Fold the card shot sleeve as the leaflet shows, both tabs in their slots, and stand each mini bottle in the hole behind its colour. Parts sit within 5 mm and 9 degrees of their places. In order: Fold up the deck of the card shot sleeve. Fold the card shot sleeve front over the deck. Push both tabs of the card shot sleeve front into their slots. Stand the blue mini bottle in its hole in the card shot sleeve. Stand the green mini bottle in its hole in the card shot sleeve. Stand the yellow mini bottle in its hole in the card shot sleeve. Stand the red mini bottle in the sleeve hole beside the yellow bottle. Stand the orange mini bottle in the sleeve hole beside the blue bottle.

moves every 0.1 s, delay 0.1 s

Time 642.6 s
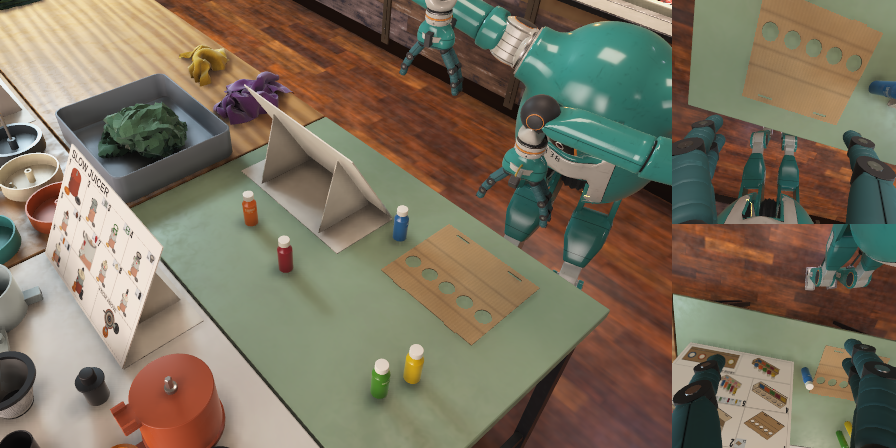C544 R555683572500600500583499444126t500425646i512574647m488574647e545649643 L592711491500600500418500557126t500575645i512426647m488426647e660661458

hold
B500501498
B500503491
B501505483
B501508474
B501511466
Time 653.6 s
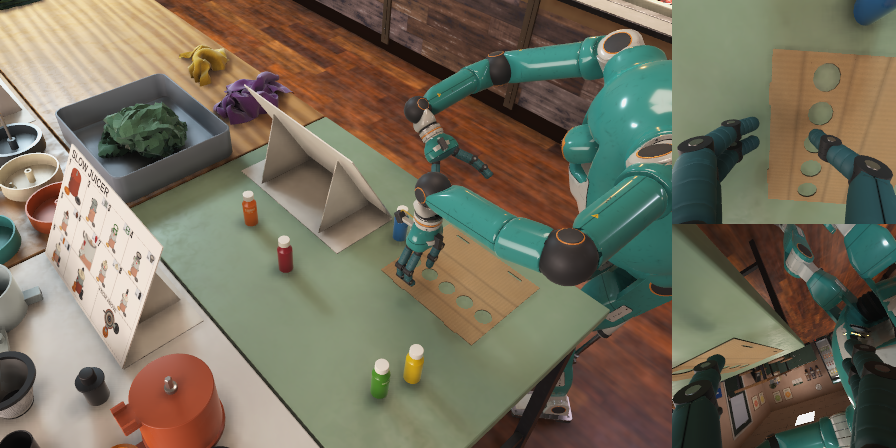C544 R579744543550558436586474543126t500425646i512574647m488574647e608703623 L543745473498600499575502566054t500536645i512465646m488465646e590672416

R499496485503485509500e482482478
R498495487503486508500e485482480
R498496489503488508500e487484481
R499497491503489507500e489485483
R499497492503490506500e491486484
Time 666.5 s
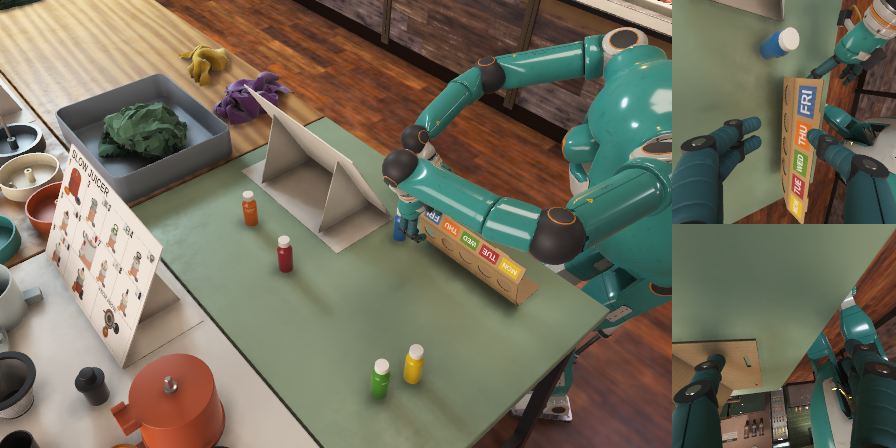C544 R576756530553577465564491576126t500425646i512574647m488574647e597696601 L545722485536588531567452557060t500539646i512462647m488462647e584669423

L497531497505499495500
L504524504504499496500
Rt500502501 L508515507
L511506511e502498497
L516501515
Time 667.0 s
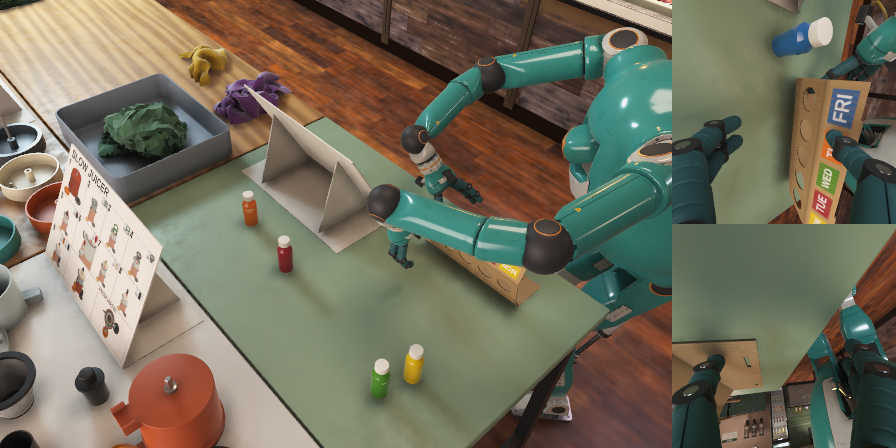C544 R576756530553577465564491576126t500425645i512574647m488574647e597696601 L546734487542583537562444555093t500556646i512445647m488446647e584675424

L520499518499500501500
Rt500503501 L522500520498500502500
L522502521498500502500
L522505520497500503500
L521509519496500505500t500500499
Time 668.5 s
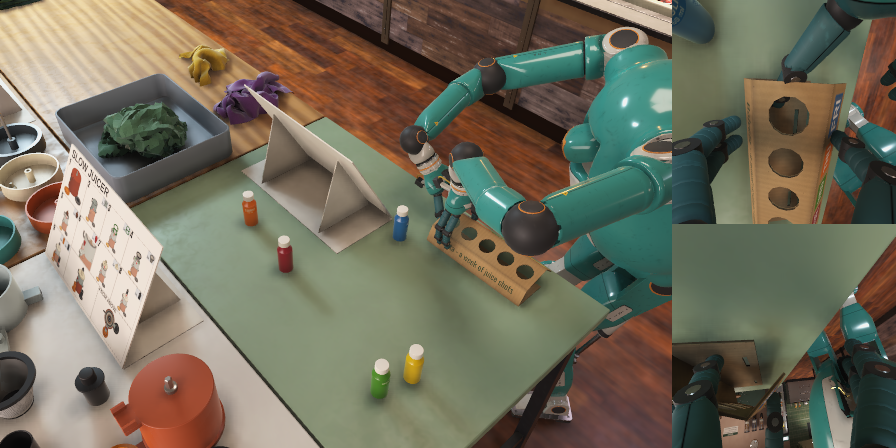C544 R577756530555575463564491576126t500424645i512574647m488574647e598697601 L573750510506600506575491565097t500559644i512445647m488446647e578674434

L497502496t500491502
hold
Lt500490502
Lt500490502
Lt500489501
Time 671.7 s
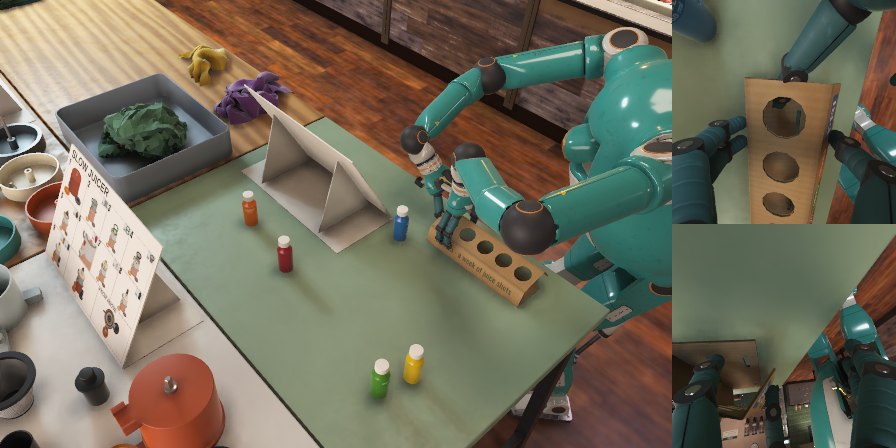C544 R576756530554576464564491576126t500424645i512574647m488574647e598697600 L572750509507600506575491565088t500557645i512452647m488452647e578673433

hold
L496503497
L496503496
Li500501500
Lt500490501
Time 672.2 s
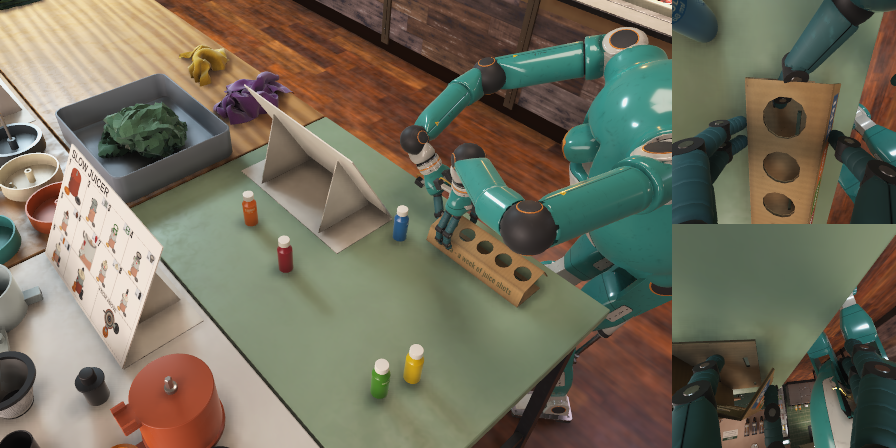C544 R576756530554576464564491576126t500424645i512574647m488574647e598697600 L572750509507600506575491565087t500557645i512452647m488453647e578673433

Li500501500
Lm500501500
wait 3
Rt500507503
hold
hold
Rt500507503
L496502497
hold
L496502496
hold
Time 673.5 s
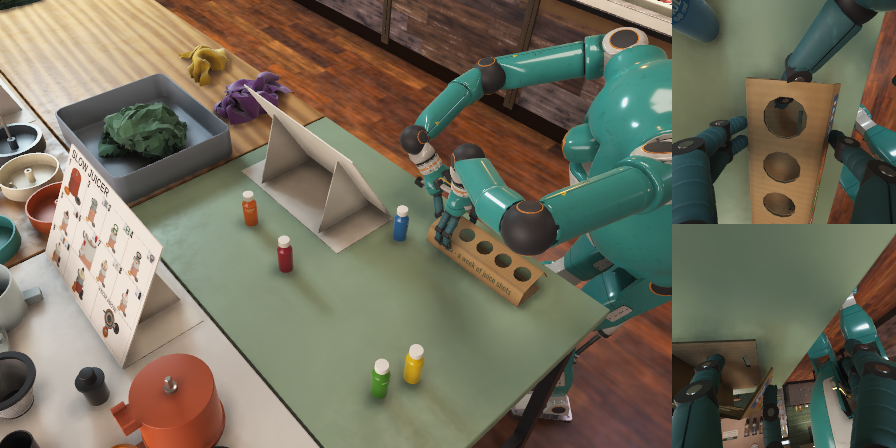C544 R576756530554576464564491576126t500425646i512574647m488574647e598696600 L572750509507600506575491565087t500557645i512453647m488453647e579673433

L496502496
Rt500506502
L496502496
L495502496
Lt500491501m500502500
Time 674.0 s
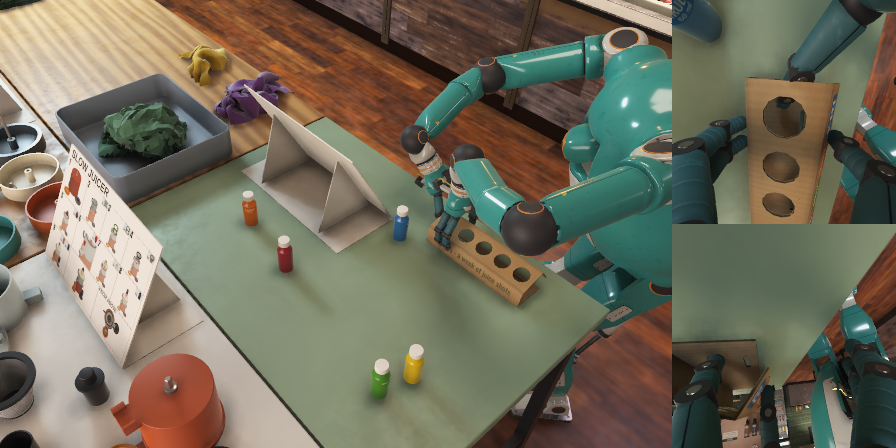C544 R576756530554577464564491576126t500425646i512574647m488574647e598696600 L571750508506600506575491565086t500556645i512453647m488453647e579673432

Rt500506502
L496502496
Rt500505502 L495502496
hold
L496502496
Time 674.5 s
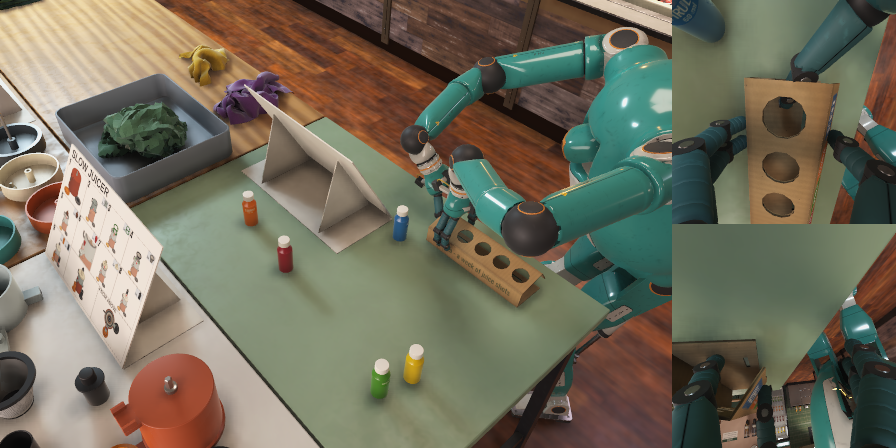C544 R576756530554577464564491576126t500425645i512574647m488574647e598696600 L571750508507600506575491565085t500556645i512453647m488453647e579673432

hold
L496502496
L495502496
hold
hold
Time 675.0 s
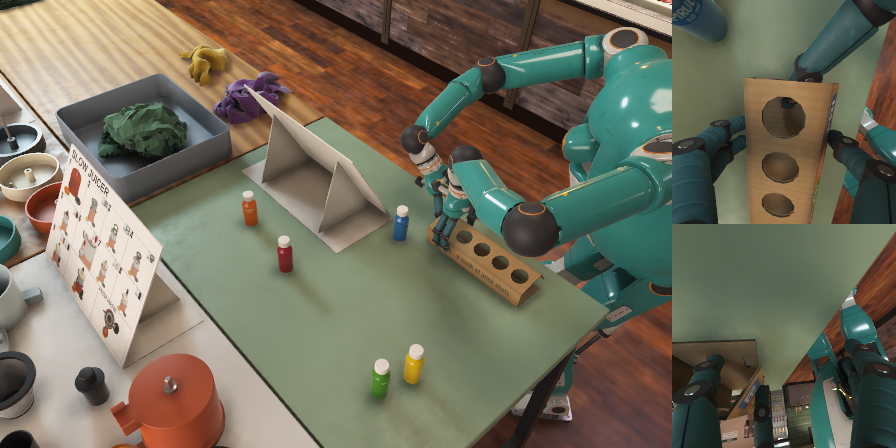C544 R576756530554577465564491576126t500424645i512574647m488574647e598696600 L570750507507600506575491565085t500555645i512453647m488454647e579673432

hold
hold
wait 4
Rt500506502
hold
L498501498
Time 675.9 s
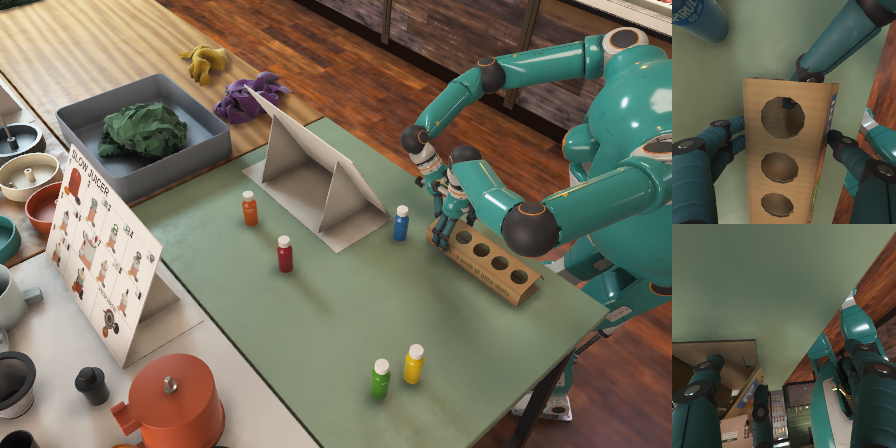C544 R576756530554577465564491576126t500424645i512574647m488574647e598696600 L570750507506600506575491565085t500555645i512453647m488454647e579673432

hold
L499501499
Rt500506503
Rt500507503 L499502500t500493500i500501500
L500502500m500503500
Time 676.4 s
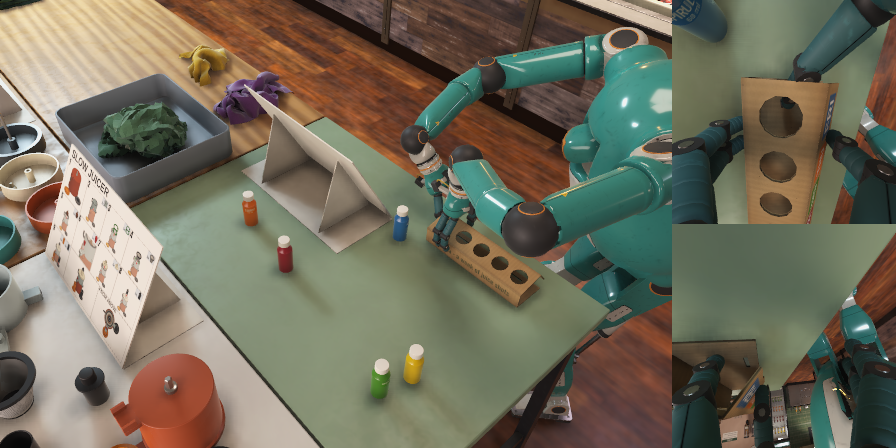C544 R576756530554577464564491576126t500425646i512574647m488574647e597696600 L570750508506600506575491566085t500555645i512452647m488452647e579673432

Li500502500
Rt500506502 Li500504500m500505500
Lt500492500i500505500m500506500
Lt500488500i500508500m500510500
R500506503 Lt500487500i500509500
R498505506 Lt500486500i500510500m500511500
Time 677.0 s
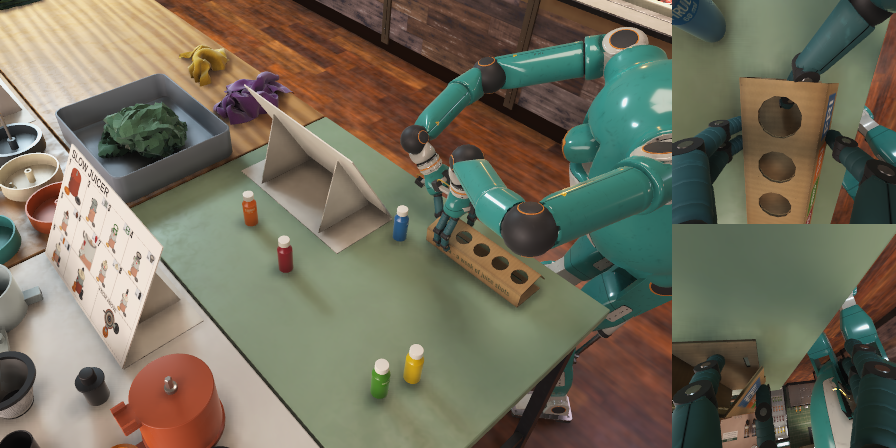C544 R576756530554577464564491577126t500425646i512574647m488574647e598696600 L571750508506600506575492566084t500553645i512452647m488452646e579673432

R496505509
R494505510t500505502 Lt500484501i500510500m500512500
R495505508t500505502 L499501499
R498506506 Lt500483500i500511500m500513500
R499507504 Lt500483499i500512499m500514499
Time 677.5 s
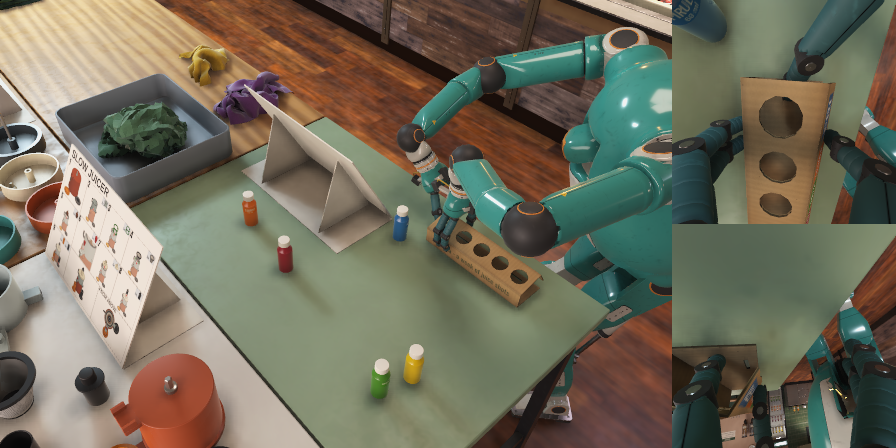C544 R574756532554576465563491577126t500426646i512574647m488574647e597696600 L571750508506600506575492566080t500551646i512454647m488454647e579673432

hold
Lt500482499i500513499m500515499
Rt500504501
Rt500503501 Lt500482499i500514499m500516499
Lt500482499i500515499m500517499
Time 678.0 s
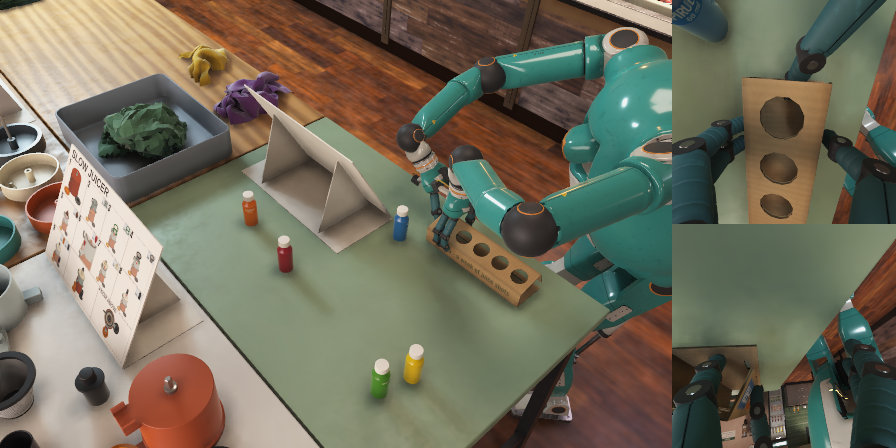C544 R574756532554576465563491577126t500426646i512574647m488574647e597696600 L570750508506600505575492566076t500548645i512455647m488455646e579673432

Lt500479498i500519498m500520498
hold
Lt500479497i500519498m500521497
Lt500478496i500522497m500524496
Lt500478496i500520497m500521497
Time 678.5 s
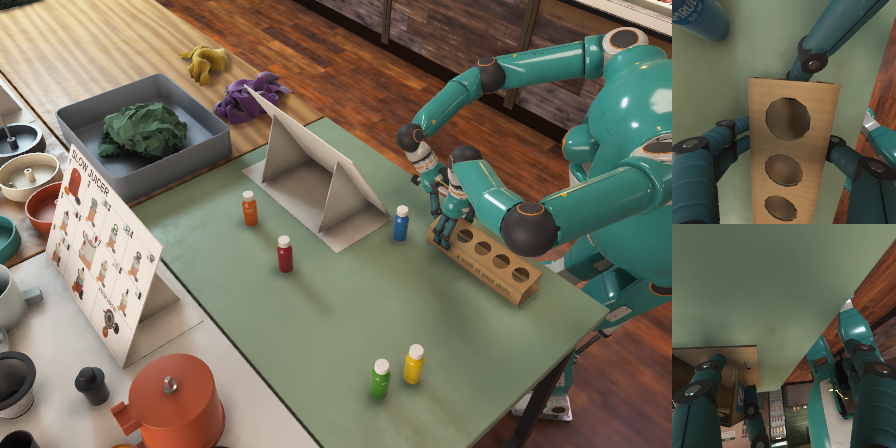C544 R574756532554576465563491577126t500426646i512574647m488574647e597696600 L570750507506600505575492566060t500538645i512461647m488460646e579673432

Lt500487498i500515498m500515498
Lt500494500i500510499m500511499
Lt500497500i500508499m500509499
Lt500500501i500505500m500506500
Lt500499500i500504500m500505500
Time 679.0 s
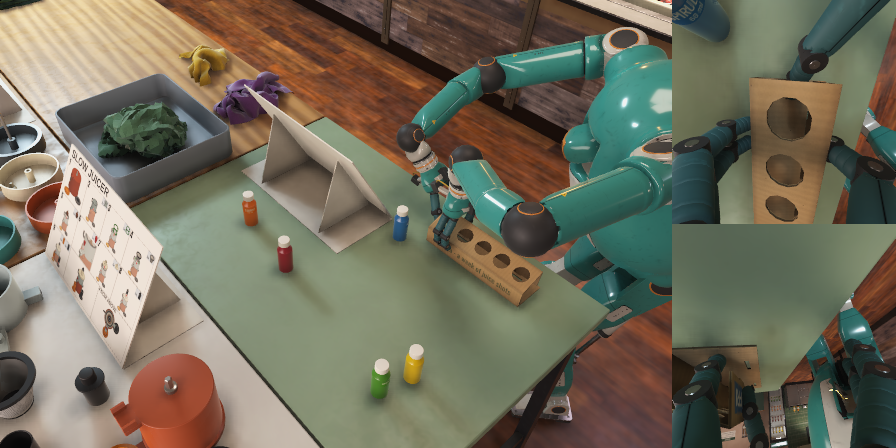C544 R574756532554576465563491577126t500426646i512574647m488574647e597696600 L570750507506600505575492566064t500540645i512460647m488460647e579673432

Lt500499500i500504500m500504500
Lt500496499i500506499m500507499
Lt500492499i500510499m500511499
Lt500486499i500514498m500516498
Lt500490499i500509499m500510499
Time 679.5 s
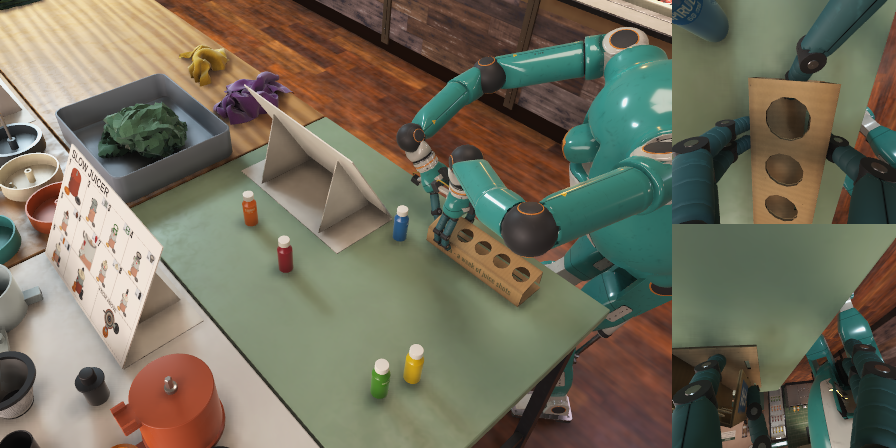C544 R574756532554576465563491577126t500426646i512574647m488574647e597696600 L570750508506600505575492566067t500544645i512459647m488459647e579673432

L501501501t500499500i500501500m500501500
Lt500503500i500497500m500497500
L502500502t500503500i500497500m500497500
hold
L501501501t500499500
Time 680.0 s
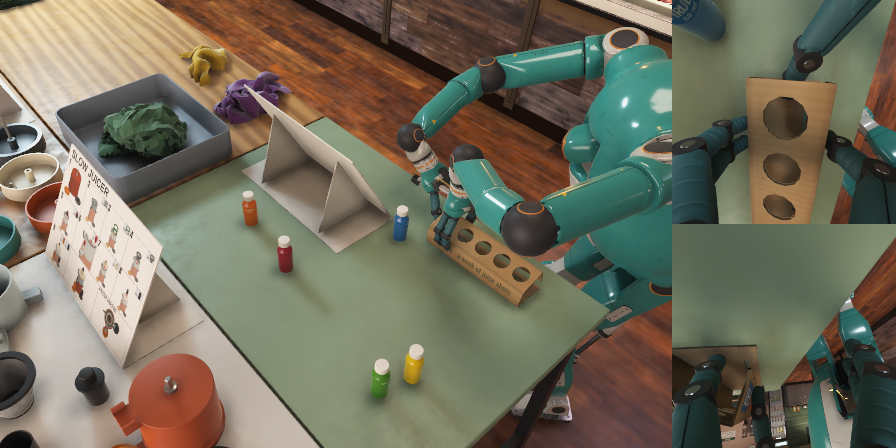C544 R574756532554576465563491577126t500426646i512574647m488574647e597696600 L571750508506600506575492566077t500549645i512455647m488455647e579673432

Rt500503501 Lt500496500i500502500m500502500
Lt500491500i500506500m500506500
Lt500486500i500510500m500510500
Lt500482499i500513499m500513499
Lt500484499
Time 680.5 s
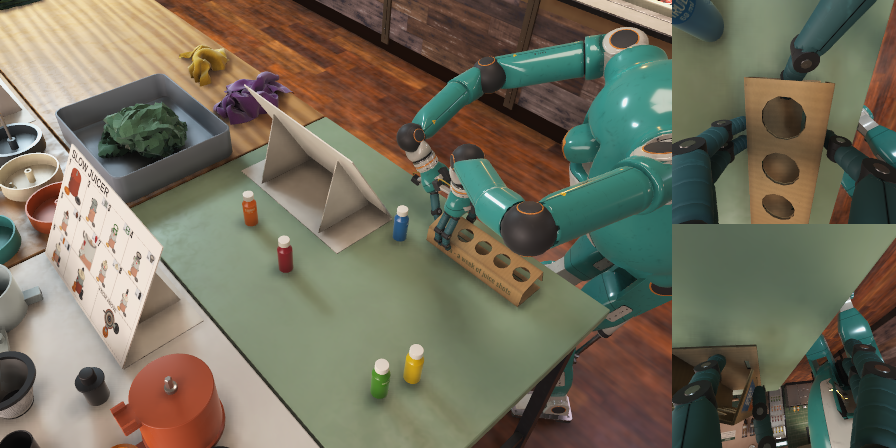C544 R574756532554576465563491577126t500426646i512574647m488574647e597696600 L571750508506600505575492566072t500544645i512455647m488455647e579673433

Lt500490499i500510499m500510499
Lt500496500i500507500m500507500
Lt500499500i500505500m500505500
Lt500501500i500503500m500503500
L500501501499500501500i500502500m500502500
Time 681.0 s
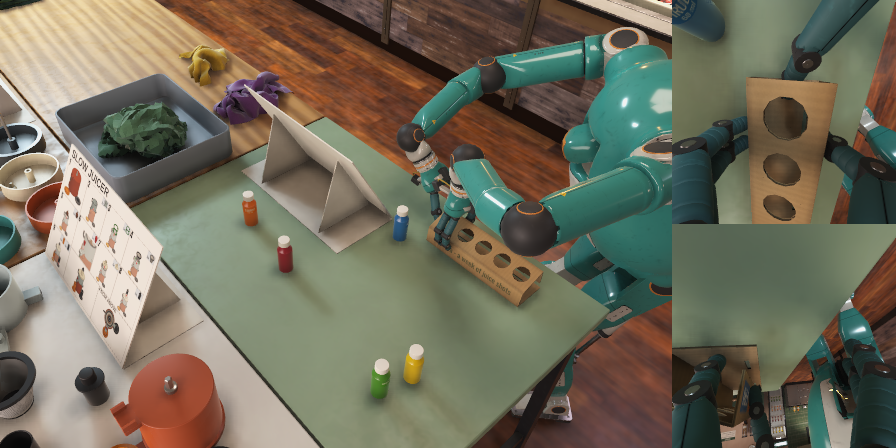C544 R574756532554576465563491577126t500426646i512574647m488574647e597696600 L571750508506600505575492566072t500545645i512456647m488456646e579673433

L500502501498500502500t500499500
L500503500497500503500t500498500i500502500m500502500
Rt500504502 L500503500496500504500
L500504501495500505500t500495500i500504500m500504500
L500505501494500507500t500493500i500505500m500505500
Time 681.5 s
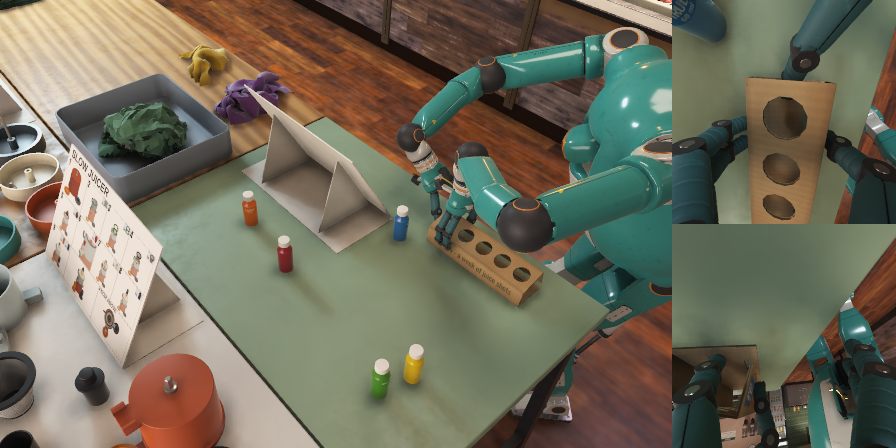C544 R574756532554577465563491577126t500426646i512574647m488574647e597696600 L571751508498600498575503566074t500547645i512456646m488455646e577674436

L500505501494500507500i500506500m500506500
L500505500494500507500i500505500m500505500
Rt500503501 L500505500494500506500t500495500i500503500m500503500
L500505501495500505500t500496500i500502500m500502500
Rt500502501 L500504500496500504500t500497500
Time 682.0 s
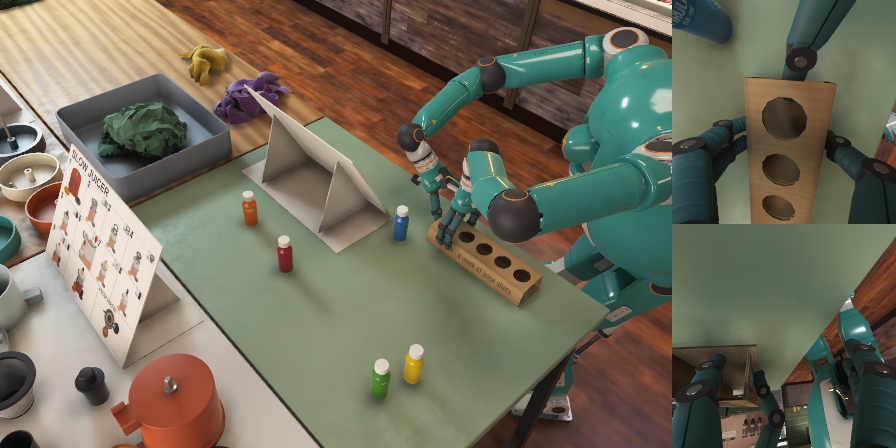C544 R574756532554577465563491577126t500426646i512574647m488574647e597696600 L572753509487599489574517565073t500547645i512456647m488456646e574675443

L500503500497500503500i500501500m500501500
Rt500502501 Lt500498500
Rt500502500
hold
Rt500501500 Lt500497500
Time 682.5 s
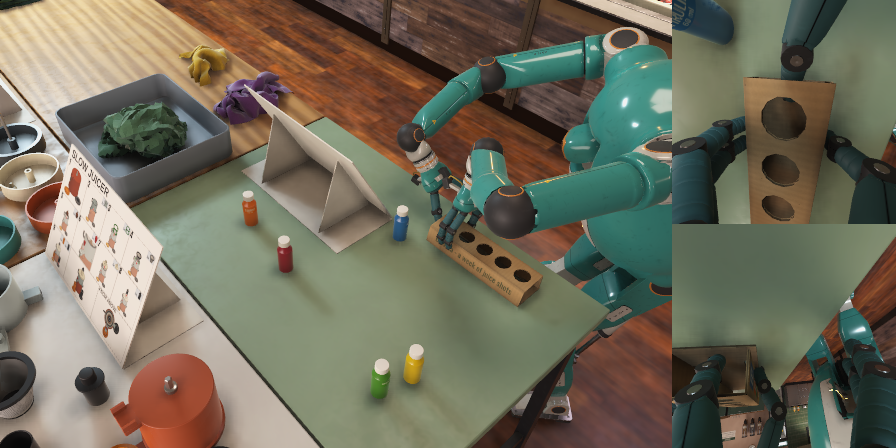C544 R574756532554577465563491577126t500425645i512574647m488574647e597696600 L572753509484598487574521565074t500547645i512456646m488456646e574675444

L498502499t500496500i500502500m500502500
L497502498
Rt500502501 L497502497
Rt500503501 L497502497
L496502497
L496502497499500501500t500497500i500501500m500501500
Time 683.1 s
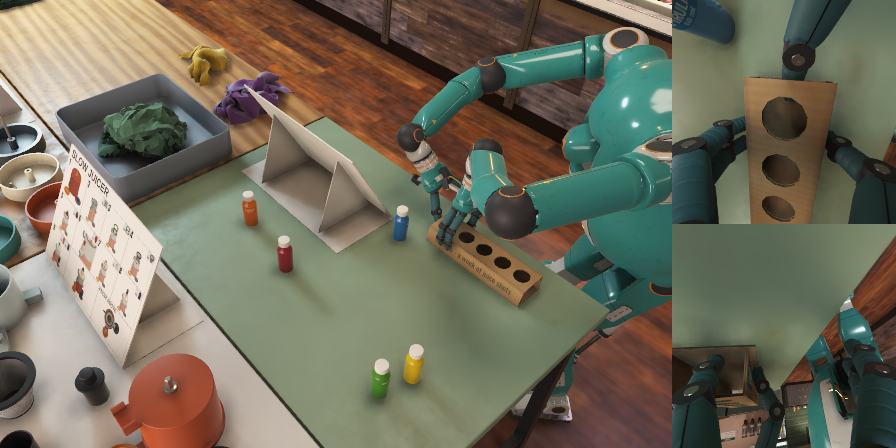C544 R574756532554576465563491577126t500425645i512574647m488574647e597696600 L571753508484598487574520565074t500548645i512457646m488456646e574675444

Rt500504502 L496502497
L496501497
L496501497
Rt500504502 Lt500497501i500499500m500499500
L497502498
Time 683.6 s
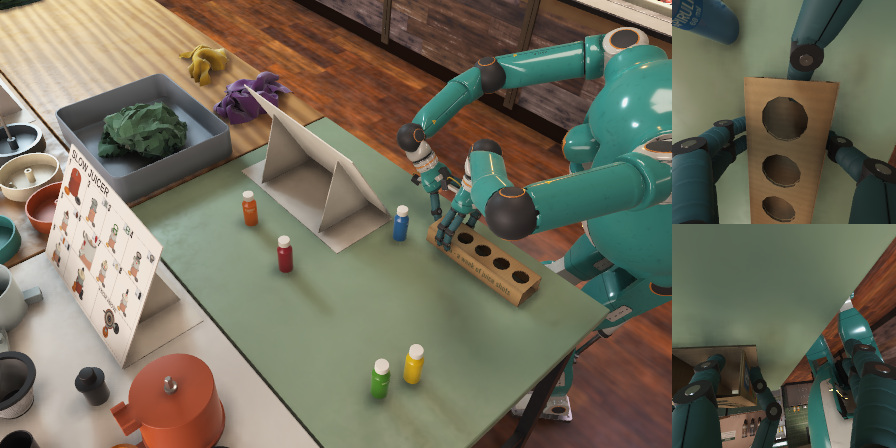C544 R574756532554577465563491577126t500426646i512574647m488574647e597696600 L571753508484598486574521564074t500548645i512457646m488457646e574675443

Lt500496501
Lt500495500i500499500
Lt500494500
Rt500503501 L497501498t500494500
L496501498t500494500
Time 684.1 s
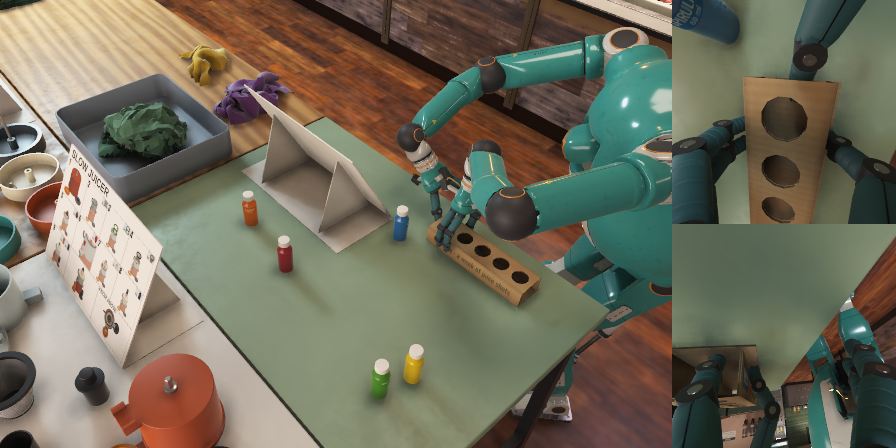C544 R574756532554577465563491577126t500426646i512574647m488574647e597696600 L570754507484598486574521564074t500548645i512456646m488456646e574675443

Rt500502501 L496501497499500501500t500494500
Lt500494500
Rt500502501
Lt500494500
Rt500502500
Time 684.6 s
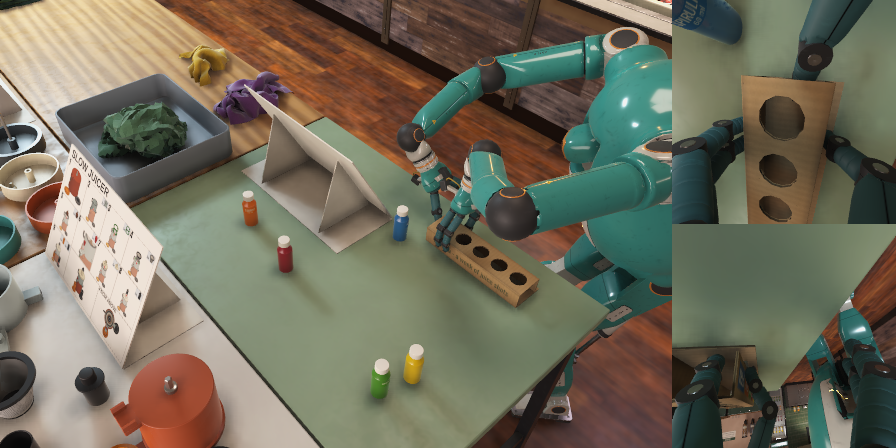C544 R574756532554577465563491577126t500425646i512574647m488574647e597696600 L570754507483598486573522564072t500546645i512456646m488456646e574675443

hold
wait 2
L498501499500500500500t500495501
hold
L499501500500500499500
Lt500496500
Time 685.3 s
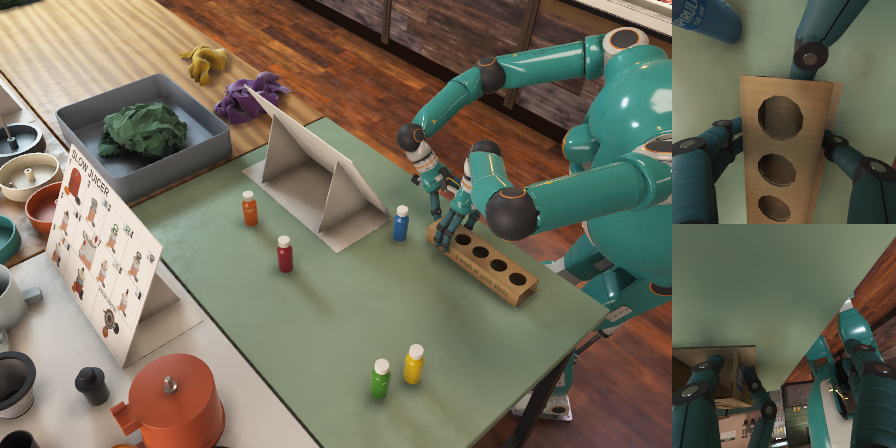C544 R574756532554577465563491577126t500424645i512574647m488574647e597696600 L570754507484598486574521564072t500544646i512455646m488455646e574675443

Rt500503502 L499501500
Rt500504502 L500501500
Lt500498499
L499501500
hold
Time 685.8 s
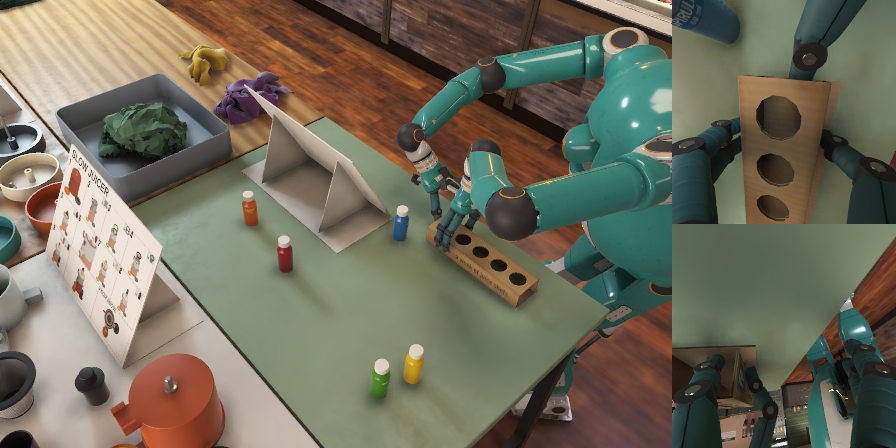C544 R574756532554577465563491577126t500425646i512574647m488574647e597696600 L570754507484598486574521564073t500545645i512455646m488454646e574675443

Lt500498500
Li500502500m500502500
L499501500501500500500
L500500500m500503500
L500500501t500498500
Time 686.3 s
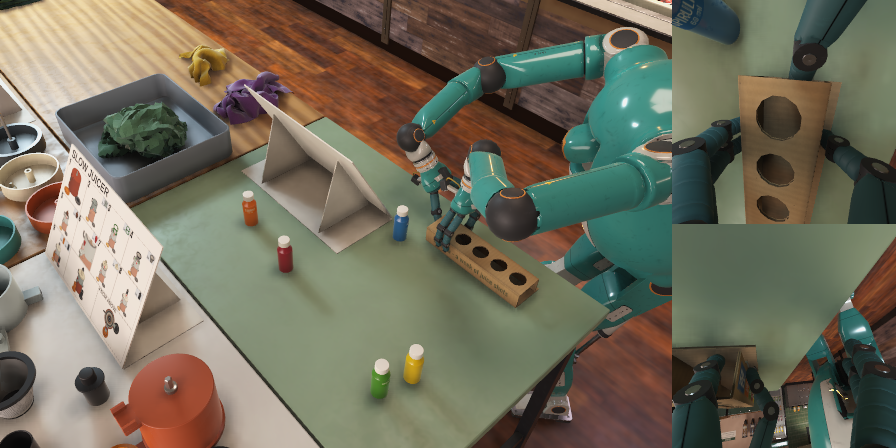C544 R574756532554577465563491577126t500425646i512574647m488574647e597696600 L570753507484598487574520564073t500545645i512455646m488454646e574675443

L500501501500500499500
L500501501
Lm500504501
Lt500498501i500503501
hold
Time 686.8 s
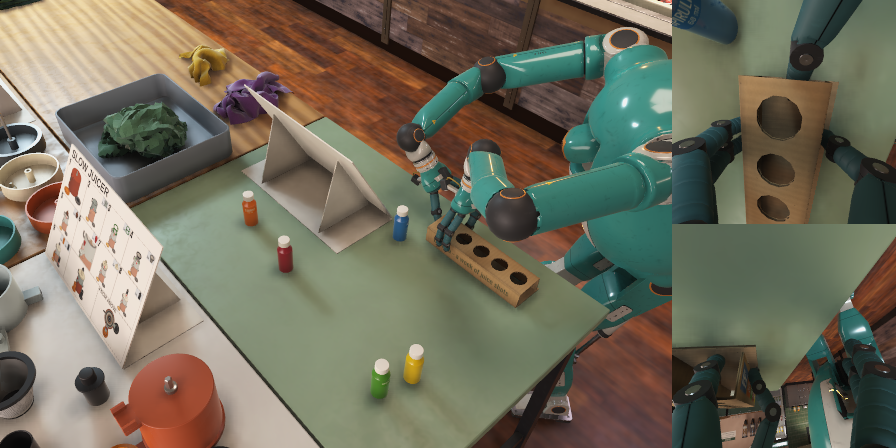C544 R574756532554577465563491577126t500425646i512574647m488574647e597696600 L571753508485598487574520564074t500546645i512455647m488454647e574675443

Li500503500
Li500503500m500504500
Lt500496500
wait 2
Lm500505499
Li500503499
Lt500495499
hold
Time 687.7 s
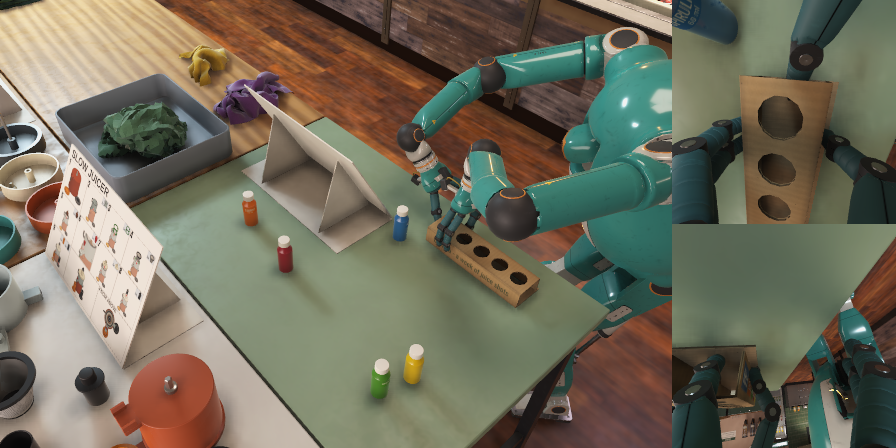C544 R574756532554577465563491577126t500425646i512574647m488574647e597696600 L571753508485598487574520564074t500546646i512455646m488455646e574675443

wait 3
Li500504500
Rt500503501 Lt500494500
hold
Lm500505500
hold
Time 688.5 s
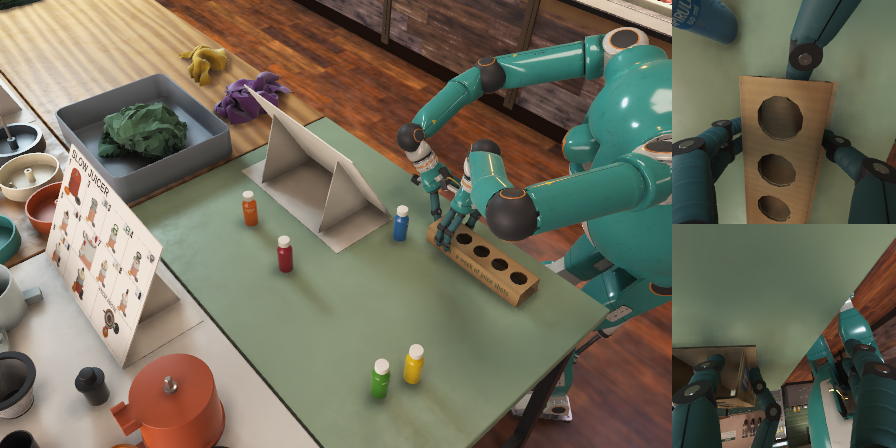C544 R574756532554577465563491577126t500425645i512574647m488574647e597696600 L571753508485598487574520564074t500546645i512455647m488455646e574675443

Li500504501
Lt500494500
Lm500506500
Rt500504502
hold
hold
Lt500494500
hold
Rt500503501 Li500504499
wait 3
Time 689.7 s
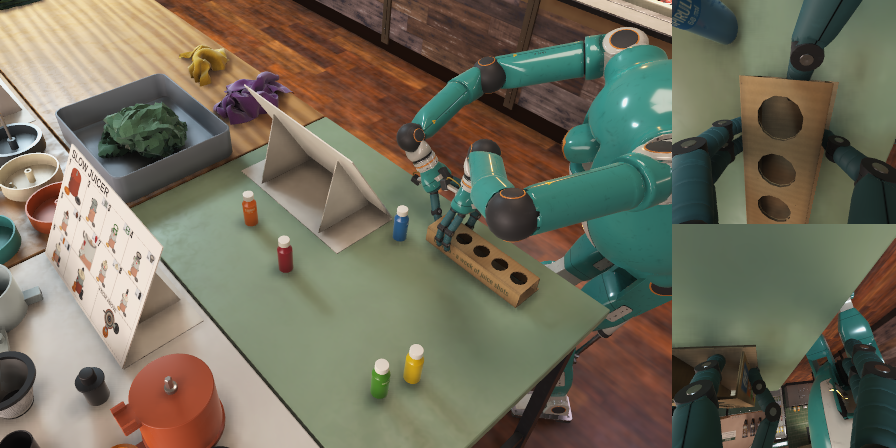C544 R574756532554577465563491577126t500425646i512574647m488574647e597696600 L571754508485598487574520564073t500545645i512456646m488455646e574675443

Rt500502501
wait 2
Li500504500
hold
Rt500502500
Lt500494501
hold
Rt500502501
Lm500506501
Li500504501
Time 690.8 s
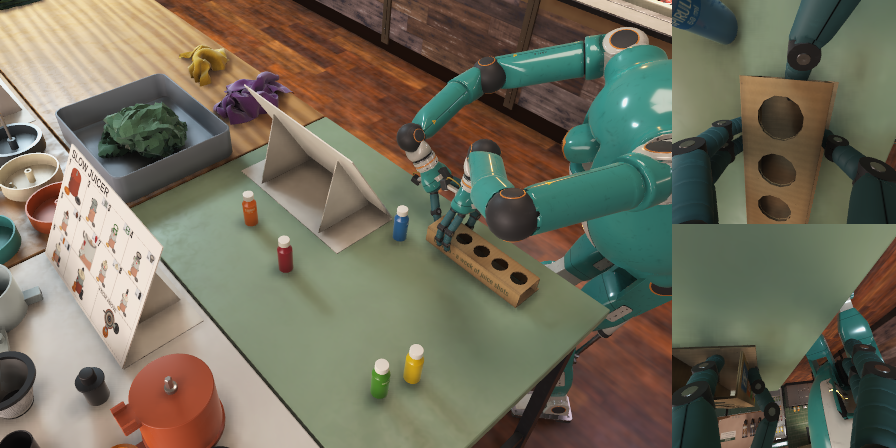C544 R574756532554577465563491577126t500425645i512574647m488574647e597696600 L571753508485598487574520564072t500545646i512456647m488455647e574675443

Rt500503502
Lt500495499
hold
Rt500503501 Lm500506499
hold
Li500504499
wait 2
Rt500502501 Li500503500
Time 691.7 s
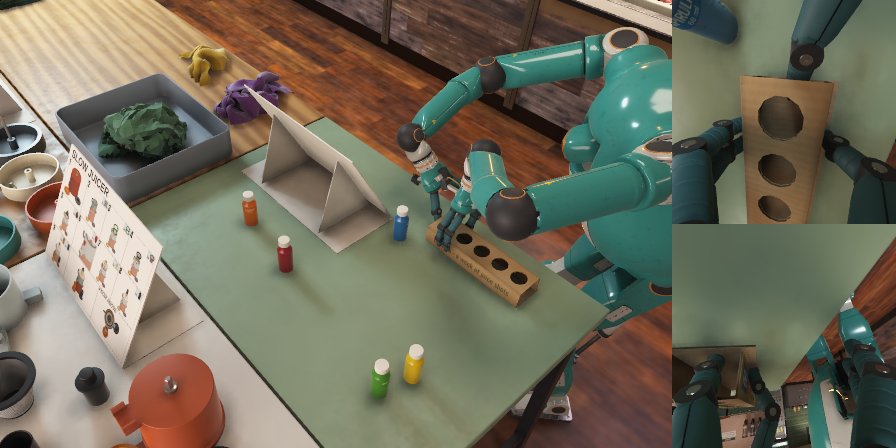C544 R574756532554577465563491577126t500425646i512574647m488574647e597696600 L571753508485598487574520564072t500545645i512456647m488456647e574675443

hold
hold
Rt500502500
hold
hold
Rt500502501 Lt500496500
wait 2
L499501500500500501500
L499501500499500501500
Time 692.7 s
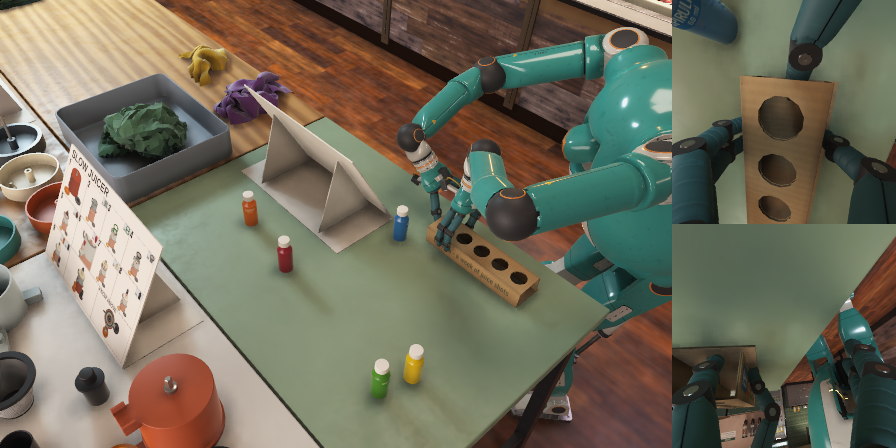C544 R574756532554577465563491577126t500425645i512574647m488574647e597696600 L571753508485598487574520564072t500545646i512456647m488456647e574675443

Rt500503501
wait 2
Rt500504502
hold
L498502499
Rt500504502 Li500502500
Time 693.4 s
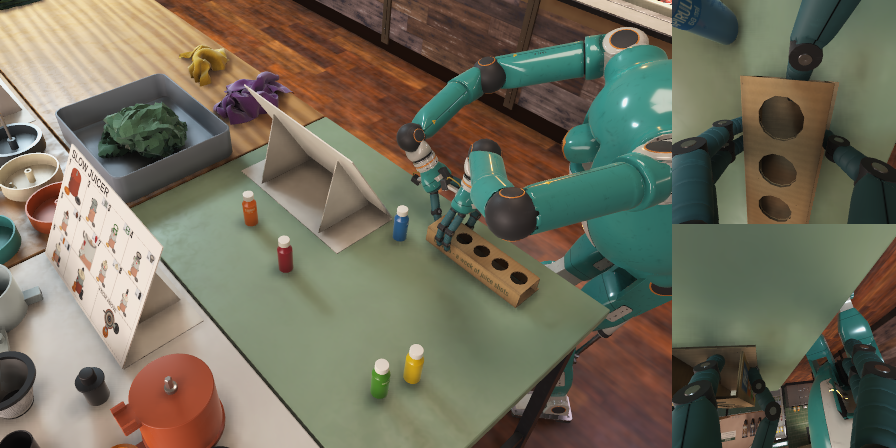C544 R574756532554577465563491577126t500425646i512574647m488574647e597696600 L571754508484598486574521564072t500546645i512456647m488456646e574675443

hold
L499501500m500504500
hold
Rt500504501
L498501499
Rt500503501 Li500501500
L498502499
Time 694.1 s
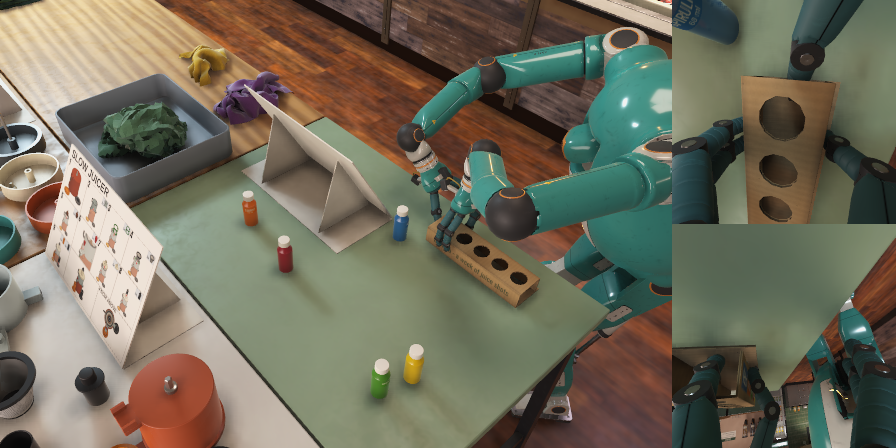C544 R574756532554577465563491577126t500425645i512574647m488574647e597696600 L570754507484598486574521564072t500546645i512456647m488457646e574675443

hold
L498502500499500501500t500495500m500503501
L498503500499500502500
L498503499499500502500
L499503499i500500499m500502500
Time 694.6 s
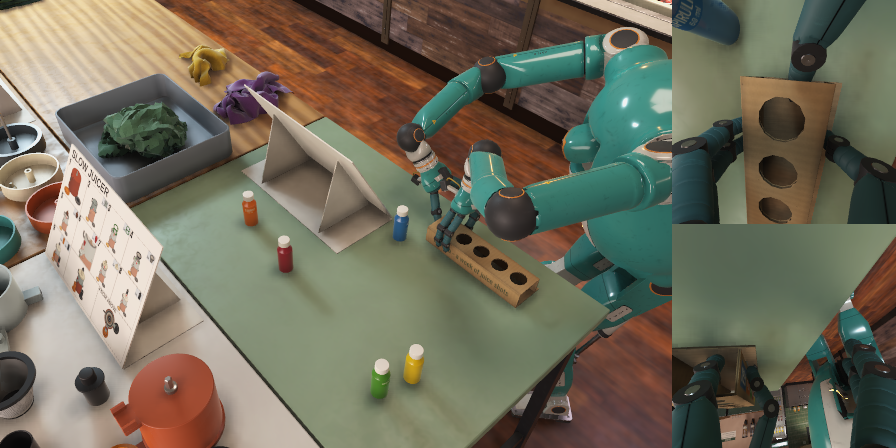C544 R574756532554577465563491577126t500425645i512574647m488574647e597696600 L570754507482597486573523564072t500545645i512456647m488457647e574675444

L499503499499500501500i500499500
hold
L498503499m500502499
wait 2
L498504499498499501500m500501499
L498504499498499502500
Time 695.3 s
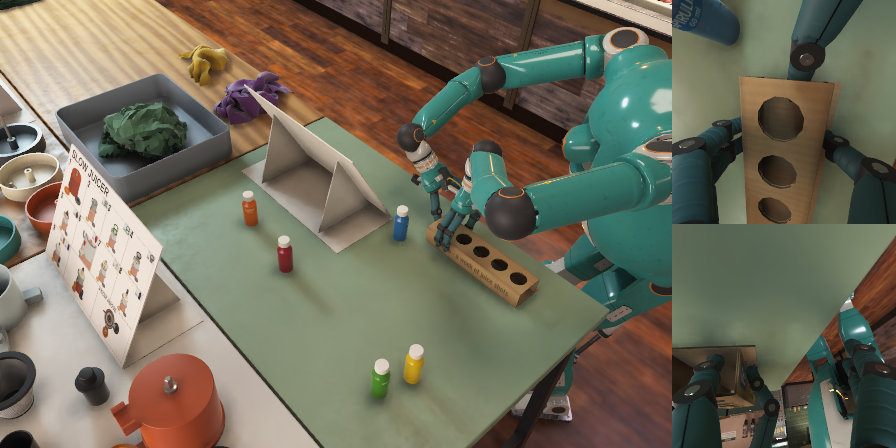C544 R574756532554577465563491577126t500425645i512574647m488574647e597696600 L570754508482597486573523564072t500545645i512455647m488456646e574675444

L498505499498500502500e498499506
L497506498497500502500m500502500
Rt500504502 L497506498t500497500
L497506498498499502500
Lt500497501i500501500
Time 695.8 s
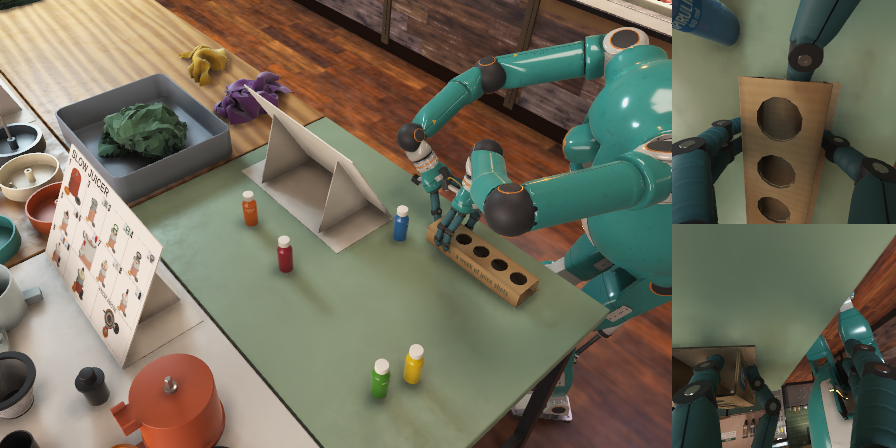C544 R574756532554577465563491577126t500425646i512574647m488574647e597696600 L570754508481597484573524564072t500545645i512455647m488455646e573675445

Lm500503501
Rt500504501 Lt500497501
R499501503504503496500
R499496504503505495500 Lt500498501
R494493510500507493500
R490491514496509490500t500500501
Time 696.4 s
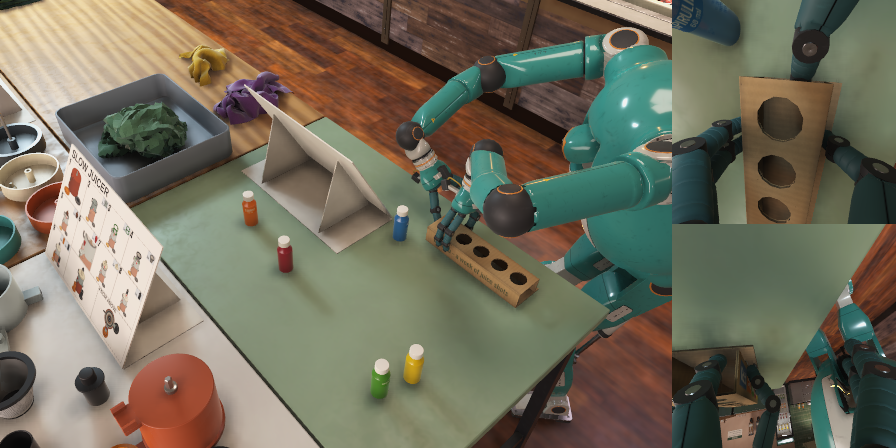C544 R573754534555574461567488573126t500428646i512574647m488574647e598696602 L570754508481597484573524564072t500545645i512455647m488456647e573674445

R492485513494511489500t500498499
R497478509493512489500t500497499
R503475504492512489500
R507475500491512490500 Lt500498502
R511483494492510492500
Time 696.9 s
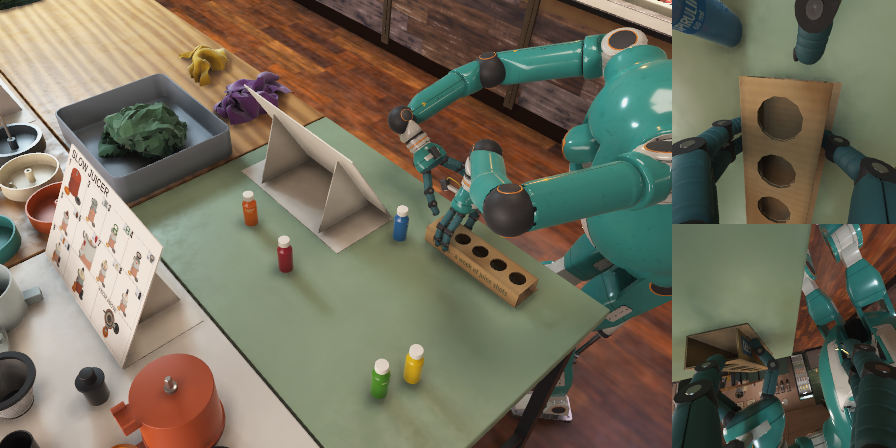C544 R574741537556554437580483557126t500425646i512574647m488574647e602698613 L570754508481597484573525564072t500545646i512455647m488455647e573674445

R515492488494507494500 Lm500502499
R515499486
R512503488499501499500
R506506493
R502508498 Lm500503500
